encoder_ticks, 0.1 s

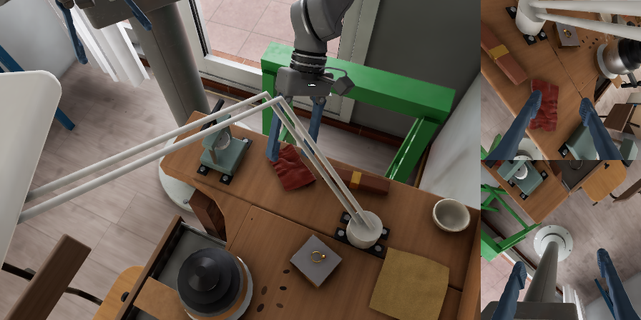R joints 111 33 -74 124 -104 127 -140, 327 -94 241, 0 0 -100, 20 -98 0, 124. L joints 105 51 -112 110 -113 46 57, 614 150 79, 49 -42 -76, -6 -89 45, 69. Camera 952 -9 731, -48 8 -87, 36 93 -11
3309,2428,1206,3464,860,3490,460,124,3238,2631,779,3299,764,2572,2695,69

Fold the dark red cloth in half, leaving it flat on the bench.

3309,2428,1207,3464,861,3490,460,124,3283,2562,726,3323,621,2676,2773,84
